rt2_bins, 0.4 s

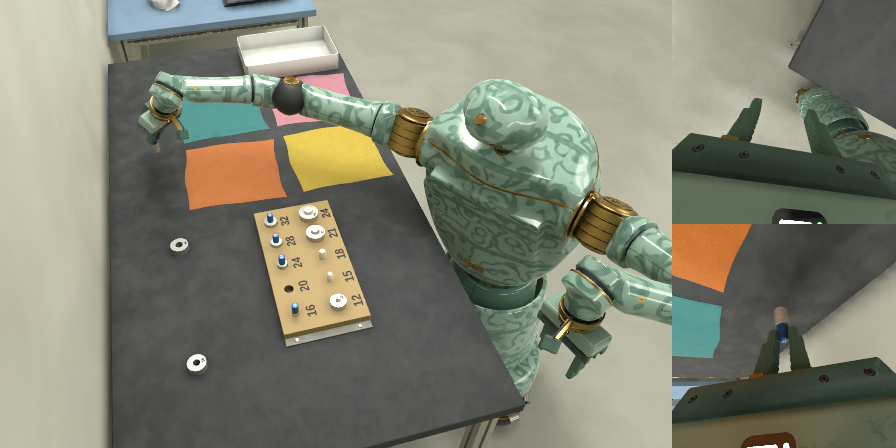R 483 -829 97, 8 -49 -87, 99 14 1, 14. L 460 299 153, -1 1 -100, -34 -94 -1, 57. Base. Camera 1147 353 1078, -53 -44 -72, -64 77 0

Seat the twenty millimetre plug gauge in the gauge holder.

0 136 176 145 128 127 145 255 128 128 128 128 128 128 122 128 128 128
